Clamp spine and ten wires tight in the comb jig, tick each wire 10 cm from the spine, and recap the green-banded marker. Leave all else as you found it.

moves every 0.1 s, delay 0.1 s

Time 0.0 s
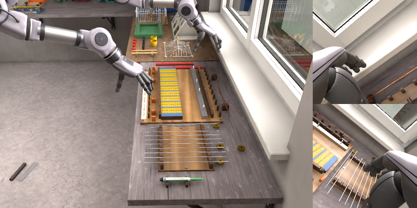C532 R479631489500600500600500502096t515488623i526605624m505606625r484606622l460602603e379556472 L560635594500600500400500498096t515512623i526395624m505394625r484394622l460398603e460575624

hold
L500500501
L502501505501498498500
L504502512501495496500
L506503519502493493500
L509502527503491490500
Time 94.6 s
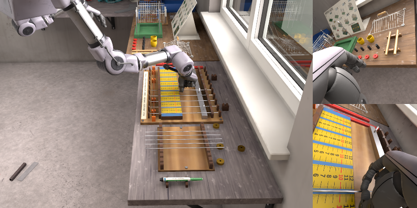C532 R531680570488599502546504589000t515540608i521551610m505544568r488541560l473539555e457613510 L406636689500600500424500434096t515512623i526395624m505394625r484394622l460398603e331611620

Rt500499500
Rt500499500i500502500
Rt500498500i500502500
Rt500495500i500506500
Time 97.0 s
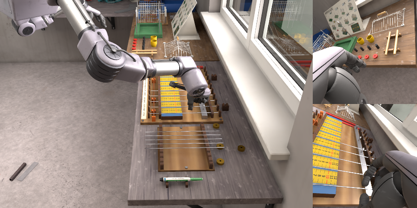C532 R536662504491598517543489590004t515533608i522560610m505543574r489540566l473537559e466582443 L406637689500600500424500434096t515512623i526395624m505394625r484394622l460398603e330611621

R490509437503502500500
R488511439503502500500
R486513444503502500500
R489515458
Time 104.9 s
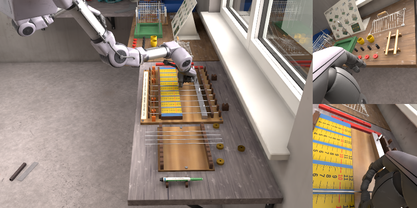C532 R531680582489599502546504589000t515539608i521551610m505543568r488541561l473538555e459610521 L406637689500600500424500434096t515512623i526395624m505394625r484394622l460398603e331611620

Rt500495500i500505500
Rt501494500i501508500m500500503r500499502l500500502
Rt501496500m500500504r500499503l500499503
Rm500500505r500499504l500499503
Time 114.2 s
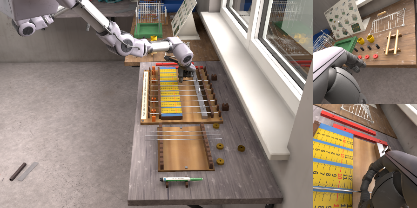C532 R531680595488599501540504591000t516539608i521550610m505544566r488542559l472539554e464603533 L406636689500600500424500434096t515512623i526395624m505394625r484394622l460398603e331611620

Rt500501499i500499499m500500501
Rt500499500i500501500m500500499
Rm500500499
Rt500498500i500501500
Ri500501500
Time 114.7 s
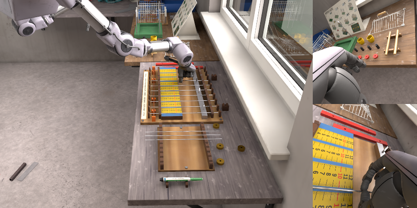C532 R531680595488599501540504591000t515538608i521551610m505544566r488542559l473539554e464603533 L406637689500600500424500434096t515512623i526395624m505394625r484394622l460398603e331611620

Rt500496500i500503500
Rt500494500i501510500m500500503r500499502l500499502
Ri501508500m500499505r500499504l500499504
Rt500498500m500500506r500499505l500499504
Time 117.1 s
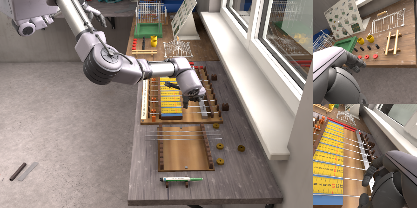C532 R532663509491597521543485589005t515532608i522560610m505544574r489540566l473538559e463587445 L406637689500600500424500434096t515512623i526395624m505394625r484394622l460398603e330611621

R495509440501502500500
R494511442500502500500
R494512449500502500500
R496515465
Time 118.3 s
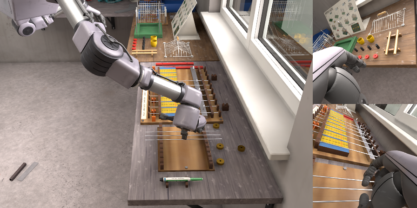C532 R529673476493597522546484587005t515532608i522560610m505544574r489540566l473538559e465576438 L406637689500600500424500434096t515512623i526395624m505394625r484394622l460398603e331611620

R500513499
R499518500
R499518500
R500513500
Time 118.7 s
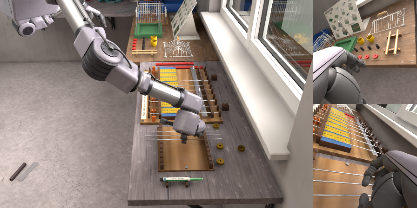C532 R529679476493597522546483587005t515532608i522560610m505544574r489540566l473538559e464581441 L406637689500600500425500434096t515512623i526395624m505394625r484394622l460398603e331611620

R500506500
hold
hold
hold
hold
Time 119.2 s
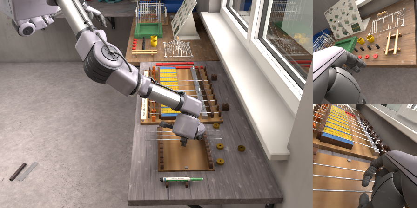C532 R529681476493597522546484587005t515532608i522560610m505544574r489540566l473538559e464585444 L406637689500600500424500434096t515512623i526395624m505394625r484394622l460398603e331611620

hold
R499500500
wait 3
Rt500503500i500496500
Rt500505500i500495500
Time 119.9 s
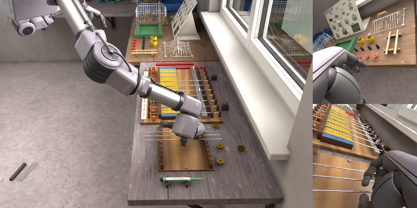C532 R528681476493597522546484587005t515532608i522560610m505544574r489540566l473538559e464585444 L406637689500600500424500434096t515512623i526395624m505394625r484394622l460398603e331611620

Ri500495500
Rt500503500i500495500
Rt500503500i500495500
Ri500495500
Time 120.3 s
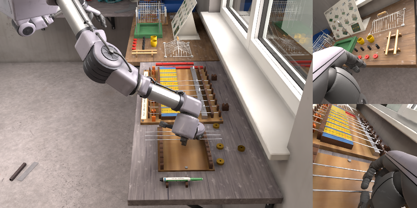C532 R528681476493597522546484587000t515537608i521554610m505544574r489540566l473538559e464585444 L406637689500600500424500434096t515512623i526395624m505394625r484394622l460398603e331611620

Rt500503500
Rt500504500
R500495500t500500499i500499499
R500485500t501502498i500496497m500500499r500500499l500500499
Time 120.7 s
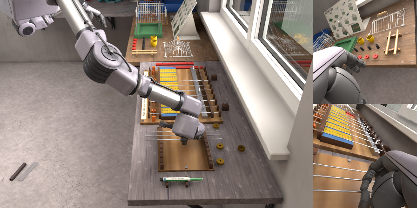C532 R528681476493597522546484587000t515540609i521551610m505544574r489540566l473538559e464585444 L406637689500600500424500434096t515512623i526395624m505394625r484394622l460398603e331611620

R501473501t501503498i500495497m500500497r500500497l500500498
R501464502l500500497
R502466516500500501500m500500497r500500497
R503474538500499502500t501504498m500500497r500500497l500500498
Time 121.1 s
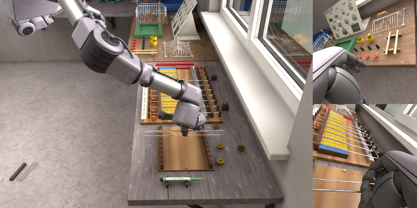C532 R529669477493597522546484587000t515539608i521550610m505544571r489540563l473538557e465573436 L406637689500600500424500434096t515512623i526395624m505394625r484394622l460398603e331611620

R504484555500499502500m500500497l500501498
R505490560499499502500
R506493560499499501500m500500498r500501499
R506494560499500501500
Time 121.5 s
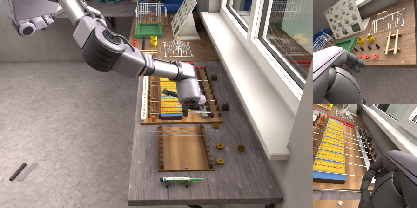C532 R530662500489597520545487588000t515539608i521550610m505544568r489540561l473538555e466572437 L406637689500600500425500434096t515512623i526395624m505394625r484394622l460398603e331611620

R505495561498500501500
R504497561497500500500
R504498561
R503498560498500500500
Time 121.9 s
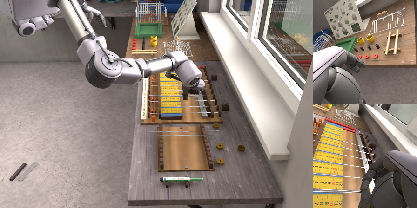C532 R532660526488598518545490589000t515539608i521550610m505544567r488541560l473538555e462593451 L406636689500600500425500434096t515512623i526395624m505394625r484394622l460398603e331611620

R502499561497499500500
R502500560496500499500
R501501560497500499500
R500502559497500499500
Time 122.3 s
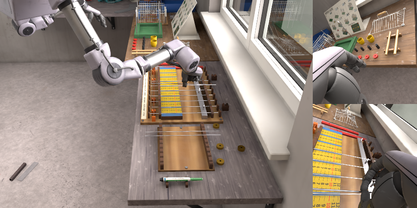C532 R533660553488598514545493589000t515539608i521550610m505544567r488541560l473538555e460609479 L406636689500600500425500434096t515512623i526395624m505394625r484394622l460398603e331611620

R500503560496500498500
R499504561496501498500
R497505561496501498500
R497506559496501498500
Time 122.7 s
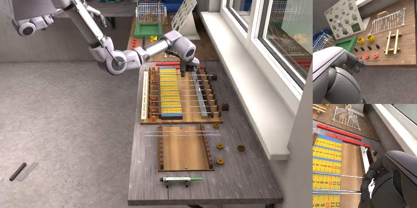C532 R532662579489599509545497589000t515539608i521550610m505544567r488541560l473538555e459613509 L406636689500600500425500434096t515512623i526395624m505394625r484394622l460398603e331611620

R497508560496501498500
R497509557496501497500
R497512544496501497500
R498517523
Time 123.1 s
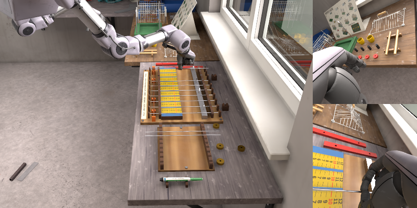C532 R530665604492600503546501589000t515539608i521550610m505544567r488541560l473538555e458606534 L406636689500600500425500434096t515512623i526395624m505394625r484394622l460398603e331611620

R499516507
R500509500
hold
hold
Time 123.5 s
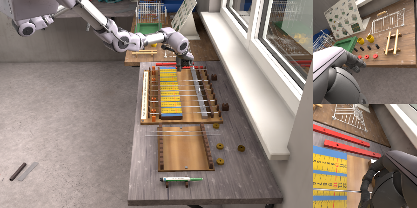C532 R530670607493600502546502589000t515539608i521550610m505544567r488541560l473538555e460602540 L406637689500600500424500434096t515512623i526395624m505394625r484394622l460398603e331611620

hold
R501506499500499500500
R501513500500498500500
R500516501500498501500
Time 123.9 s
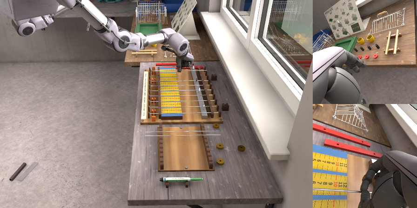C532 R530672607493600502545502589000t515539608i521550610m505544567r488541560l473538555e460601540 L406637689500600500424500434096t515512623i526395624m505394625r484394622l460398603e331611620

R500517501500498501500
R501514500
R501511500
R500506500
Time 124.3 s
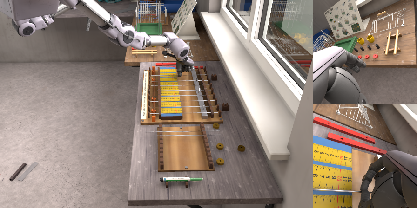C532 R530678607492600501543502590000t515539608i521550610m505544567r488541560l473538555e464597543 L406636689500600500424500434096t515512623i526395624m505394625r484394622l460398603e331611620

hold
hold
Rt501503499i500497498
Rt500501499i500499499
Rt500499500i500501500
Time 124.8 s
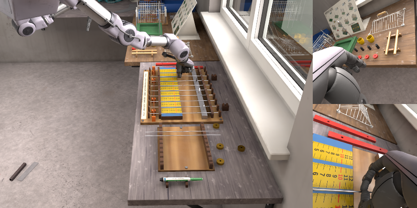C532 R530679608492600501543502590000t515539608i521550610m505544567r488541560l473538555e465596543 L406637689500600500424500434096t515512623i526395624m505394625r484394622l460398603e331611620

hold
Rt500499500i500501500
Rt500498500i500502500
Rt500496500i500504500m500500501r500500501l500500501
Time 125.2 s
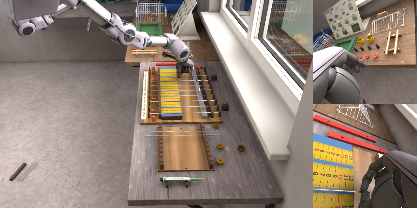C532 R530679607492600501543502590000t515538608i521551610m505544567r488541560l473538555e465596543 L406637689500600500424500434096t515512623i526395624m505394625r484394622l460398603e331611620

Rt500493500i501509500m500500503r500499502l500500502
Rt501495500m500500505r500499504l500499503
Rt500498500m500500505r500499504l500499503
Rt500501500m500500504r500500503l500499503
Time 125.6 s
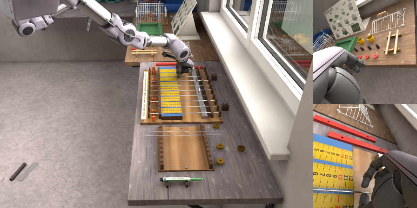C532 R530679608492600501543502590004t515532608i522559610m505544570r489540562l473538556e465596543 L406637689500600500424500434096t515512623i526395624m505394625r484394622l460398603e331611620

Rr500500502
R500499500l500500501
R500490500
R500480497
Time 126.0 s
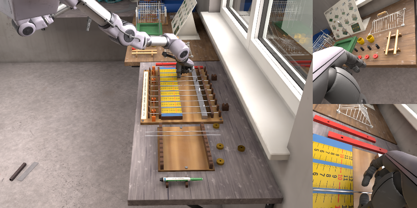C532 R530679607492600501543502590004t515533608i522560610m505544574r489540566l473537559e465596543 L406637689500600500424500434096t515512623i526395624m505394625r484394622l460398603e331611620

R499473482501500501500
R499473463502499503500
R499478445504498504500
R499485437504498504500
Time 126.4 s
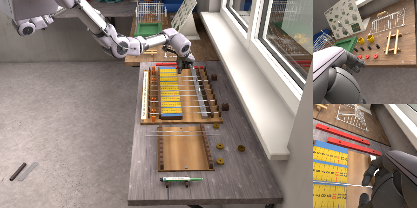C532 R530668597490599504543501590004t515533608i522560610m505544574r489540566l473537559e459606533 L406636689500600500424500434096t515512623i526395624m505394625r484394622l460398603e331611621

R499489434504498504500
R499492433504498504500
R499494434504499503500
R499495432504500502500
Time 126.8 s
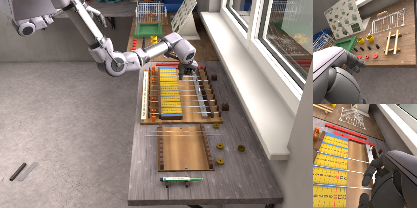C532 R530663569486599509541497591004t515533608i522560610m505544574r489540566l473537559e459613506 L406636689500600500424500434096t515512623i526395624m505394625r484394622l460398603e330611621

R499497433504500502500
R499499432503500502500
R499501433503501501500
R498503433503501500500
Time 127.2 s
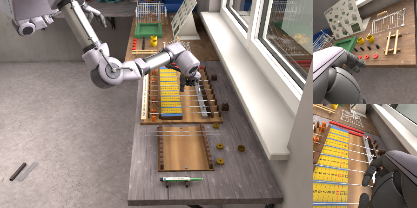C532 R529662540484598514541494591004t515533608i522560610m505544574r489540566l473537559e460607473 L406637689500600500424500434096t515512623i526395624m505394625r484394622l460398603e330611621

R498505432503501499500
R498506433503502498500
R498508434503503498500
R498510435503503498500
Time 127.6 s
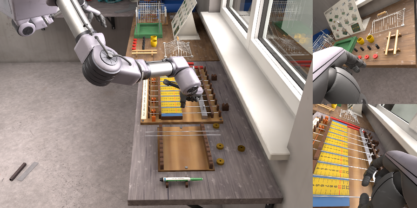C532 R529664511487597518543489590004t515533608i522560610m505544574r489540566l473537559e462588446 L406637689500600500424500434096t515512623i526395624m505394625r484394622l460398603e330611621

R498511437503503497500
R499512445502503497500
R499515464501502498500
R499517483
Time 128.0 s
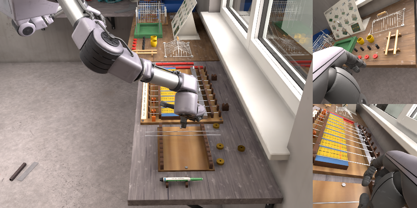C532 R529669485492597522547484587004t515533608i522560610m505544574r489540566l473537559e465573436 L406637689500600500424500434096t515512623i526395624m505394625r484394622l460398603e330611621

R499512494
hold
R500500500
hold
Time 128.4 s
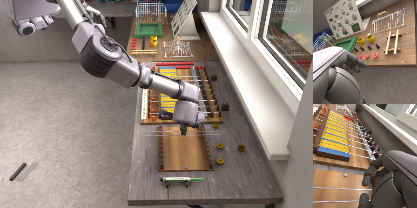C532 R529673482493597522547484587004t515533608i522560610m505544574r489540566l473537559e464577438 L406637689500600500424500434096t515512623i526395624m505394625r484394622l460398603e331611620

hold
hold
R500508499
R499517498
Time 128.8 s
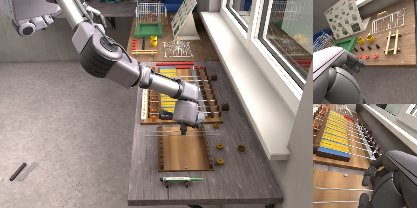C532 R529673482493597522546484587004t515533608i522560610m505544574r489540566l473537559e464577438 L406637689500600500424500434096t515512623i526395624m505394625r484394622l460398603e331611620

R499520500
R500517500
R500509500
hold
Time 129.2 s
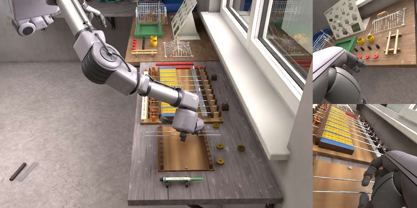C532 R528681482492597522547484587004t515533608i522560610m505544574r489540566l473537559e463585444 L406636689500600500425500434096t515512623i526395624m505394625r484394622l460398603e331611620

hold
hold
Rt500501500i500498500
Rt500504500i499495500
hold
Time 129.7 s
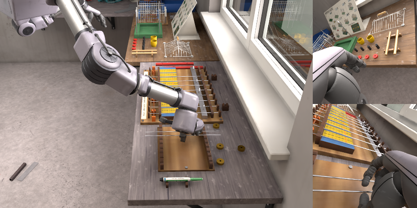C532 R528681482492597522547484587003t515533608i522560610m505544574r489540566l473537559e463586444 L406637689500600500424500434096t515512623i526395624m505394625r484394622l460398603e331611620

Rt500504500i499495500
Rt500503500i499495500
Rt500503500i499495500
Rt500503500
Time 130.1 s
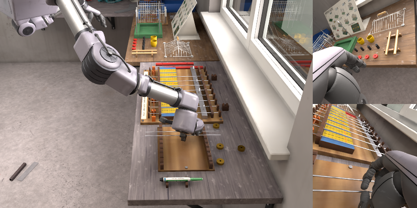C532 R528681482492597522547484587000t515538608i521553610m505544574r489540566l473537559e463586444 L406637689500600500424500434096t515512623i526395624m505394625r484394622l460398603e331611620

Rt500504500i500498499
R500499500t500501500
R500492500t501501499i500497498
R500483500t501503498i500494497m500500498r500500498l500501498
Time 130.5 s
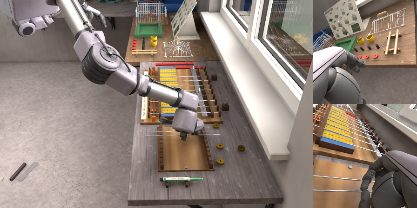C532 R528681482492597522547484587000t515540609i521552610m505544574r489540566l473537559e463585444 L406637689500600500424500434096t515512623i526395624m505394625r484394622l460398603e331611620

R501474499m500500497r500500497l500500497
R501469500t501504498m500500497
R500472500m500500497r500500497l500500498
R499480500501500500500m500500497l500501498
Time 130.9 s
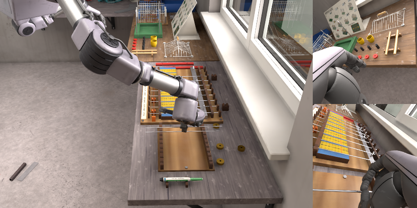C532 R528669482493597522546484587000t515539609i521550610m505544571r489540563l473537557e465574437 L406637689500600500424500434096t515512623i526395624m505394625r484394622l460398603e330611621

R499489501m500500497r500501498
hold
hold
R500500500
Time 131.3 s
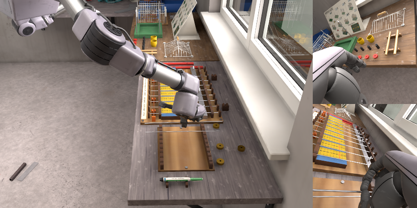C532 R528665482493597522547483587000t515539609i521550610m505544568r488541561l473538555e467566434 L406637689500600500424500434096t515512623i526395624m505394625r484394622l460398603e331611620

B501501500
B506507500
B516519500
B524529501
B526531501
